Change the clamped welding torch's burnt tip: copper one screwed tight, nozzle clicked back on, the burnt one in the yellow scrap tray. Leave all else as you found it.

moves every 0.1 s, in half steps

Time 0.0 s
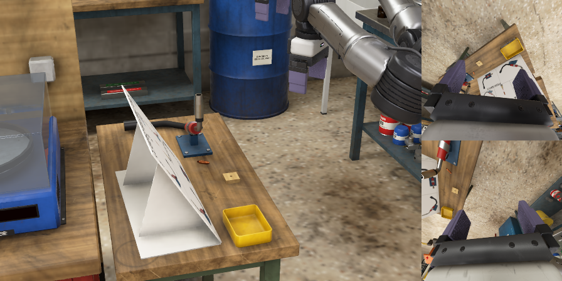C526 R542604671498600500564501577094e615567707 L552614560500600502446502416094e583588486

hold
B500496499
B500486495
B500472489
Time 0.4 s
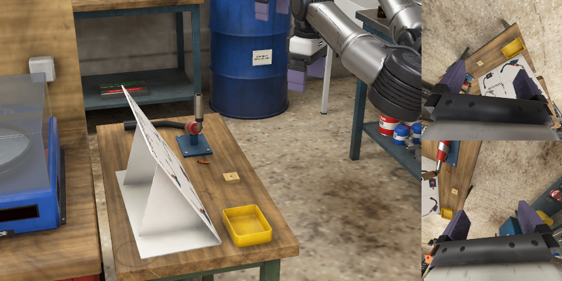C526 R542604675499600500565501576094e615567710 L551614564500600502446501416094e582588488

B500459484
B500449481
B501442478
B503438476
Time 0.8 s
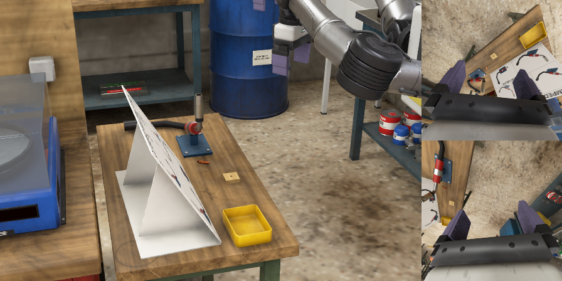C526 R543604704499600500569501572094e618567732 L545614593500600502441502420094e572588513

B504438476
B504441478
B505448480
B505458484
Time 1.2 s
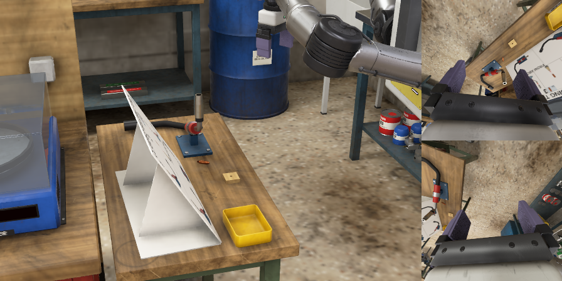C526 R544603736498600500574501568094e621567759 L539614625500600502435502424094e561588544

B503470488
B502483493
hold
hold
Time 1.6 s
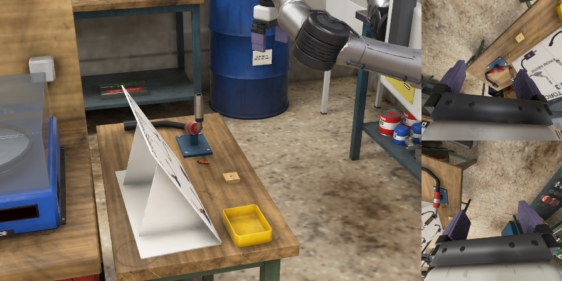C526 R545604744498600500575501566094e623567769 L537614633500600502434502425094e557588555

hold
hold
hold
hold
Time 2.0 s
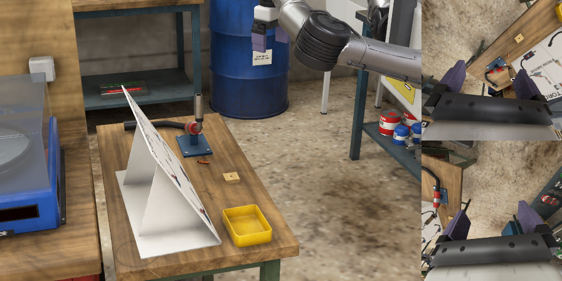C526 R545604743498600500575501566094e623567768 L538614632500600502434502425094e557588554

hold
hold
hold
R500504500 L500504500
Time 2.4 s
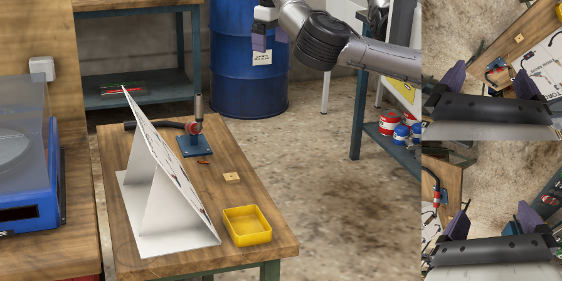C526 R545604743498600500575501566094e623567768 L538614632500600502434502425094e557588554

R500514500e500514500 L500514500e500514500
R500530500e500532500 L500530500e500530500
R500544500e500544500 L500544500e500544500
R500554500e499548503 L500552500e499550498
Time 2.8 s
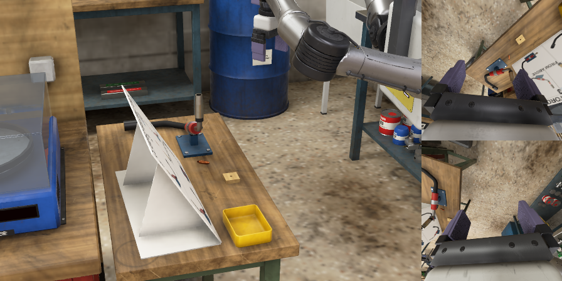C526 R545611743498600500575501566094e622573769 L538622632500600502434502425094e557593554

R500552500e499546503 L500552500e499548498
R500544500e501542502 L500544500e499542498
R500536500e500538500 L500536500e500538500
R500536500e500538500 L500536500e500538500
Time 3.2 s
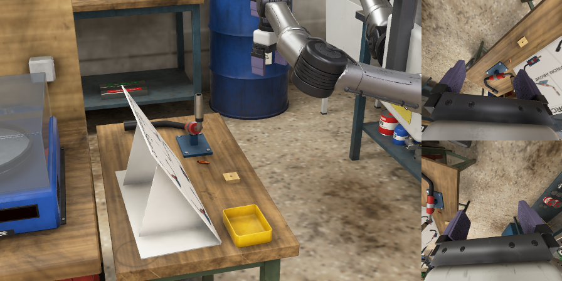C526 R545621743499600500575501566094e622582769 L538631632500600502434502425094e556603554

R500536500e500538500 L500536500e500538500
R500530500e501534497 L500530500e503532501
Re502520495 L500514500e503520501
R500502500
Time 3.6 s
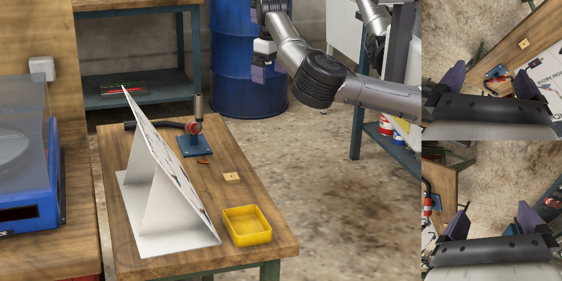C526 R545626743498600500575501566094e623589768 L538636632500600502434502425094e557610554

hold
hold
hold
hold
R500506504
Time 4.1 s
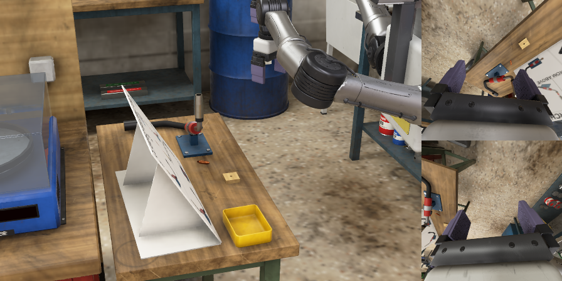C526 R545626743498600500575501566094e623589768 L538636632500600502434502425094e557610554

R503518516496502502500
R506536531492506502500
R508554540489506501500
R506572541487506501500
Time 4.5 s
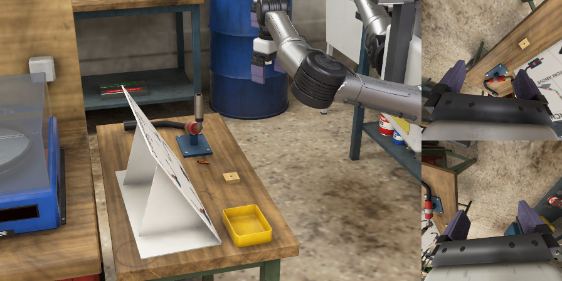C526 R546633749498600495577505564094e625597773 L538636633500600502434502425094e557610554

R503586534486504502500
R499594521485502501500e500600533
R492592506487500500500e490598525
R489580494488498499500e483588517
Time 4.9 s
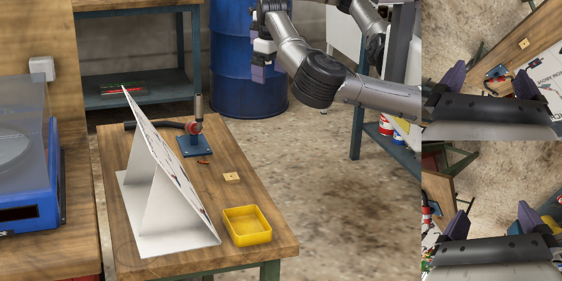C526 R545652754497599484578512562094e625618781 L538636633500600502434502425094e557610554

R488562488491496500500e485566509
R490542489496496500500e486542504
R495520494e492522502 L500502500
Re500504500
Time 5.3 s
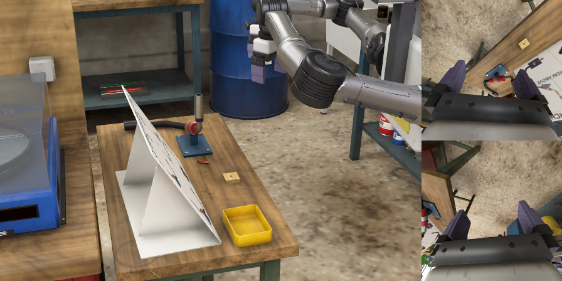C526 R543662752498598480576515563094e622629782 L538636632500600502434502425094e557610554

hold
hold
R500498496498498501466 L496500497500504500460
R493498475496490506500 L479502483500522500460e507486486
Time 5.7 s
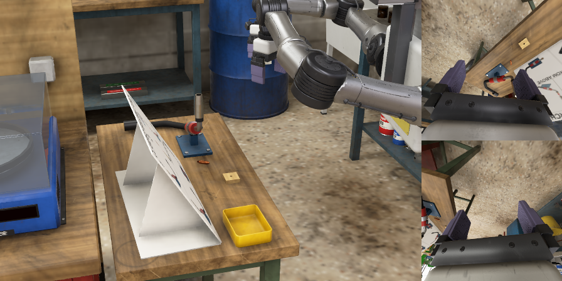C526 R543661751497598479576515563094e623628782 L537636632500600502433502426094e557610554

R483496450493480514500e471572500 L459502464500544500460e509488476
R471496421491468524500e447608492 L434502440499568503460
R463492398490458531500e428614479 L419506427499586503460
R460490391493456532500e422594470 L414504421499594503460
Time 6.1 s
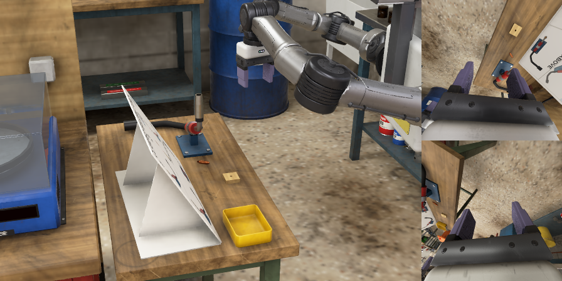C526 R538660736487595472557530577068e613648780 L525637621500600502407501464062e558611548

R460490395494458534500e424572465 L418504424499594503463
R460490397496460533500e427560462 L422504424499594503500
R460490397496462533500e427550457 L424504423498594501500
R460490397498462534500e430546454 L426500422498592501500
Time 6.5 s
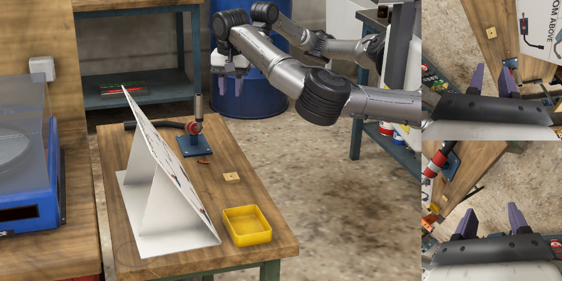C526 R529658713474589463522543588060e596661771 L508638605500600501405500532026e558616544

R459492400498464534500 L428500423499590503500
R459490402500466533500 L431500424499590503500
R459488402501468535500 L435500422498590501500
R459488402504468536500 L436498424498588501500
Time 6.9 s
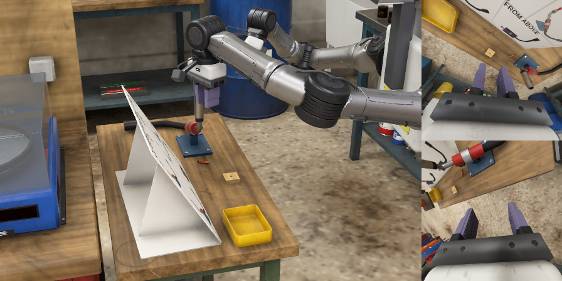C526 R521656692463581455488543589060e581669760 L493638588501600501445500584025e557617544

R454488398504468536500 L443496432499578503500
R449488391504468538500 L457496445499564503500
R447488388505470539500 L472496464498540501500
R445488389508472540500 L489498485498516501500
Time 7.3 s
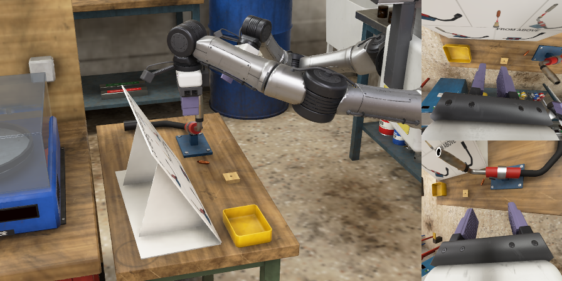C526 R510653669453572448456532584060e567672745 L483637575501600500488500599025e557615549

R444488389510472540500e446510417
R444488389510474540500
R443496392509476538500
R442508399509480533500
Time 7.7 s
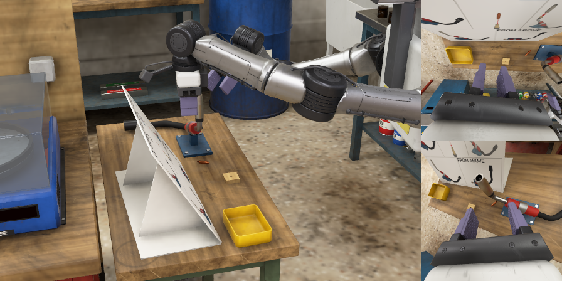C526 R498651645445561443434510574060e556672727 L483637575500600500490500599025e557615549

R450520422507488523500
R461530450
R476528476499500503500
R489516494
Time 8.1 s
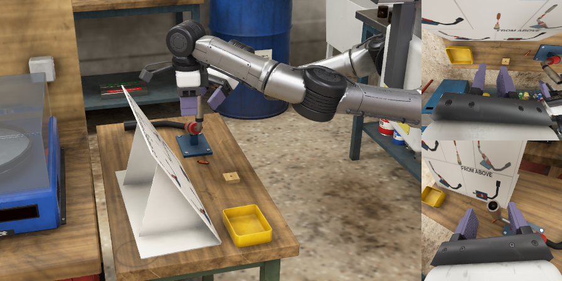C526 R490655632442557441429500571060e553674717 L483637575500600500490500599025e557615549

hold
hold
hold
R497502499500500500479
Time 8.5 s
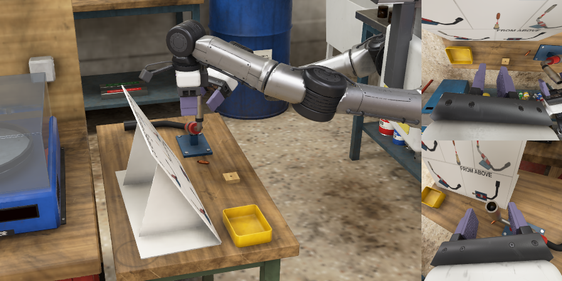C526 R489656632442556441429500571060e553674717 L483637575500600500490500599025e557615549

R489510494
R481516489
R478520486e496498491
R479518488e494486501
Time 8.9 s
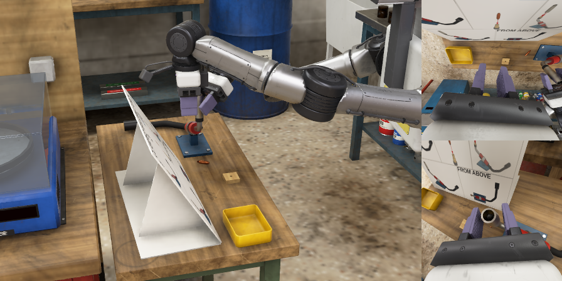C526 R485659629442556441429500571039e552674716 L483637575500600500490500599025e557615549

R486510493e495488504
hold
hold
R500500500500500500461
hold
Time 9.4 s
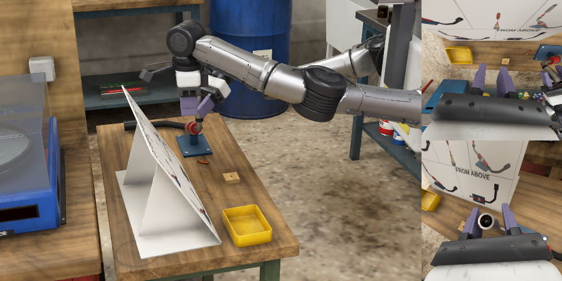C526 R484660629442556441429500571039e552672716 L483637575500600500490500599025e557615549

hold
hold
hold
hold
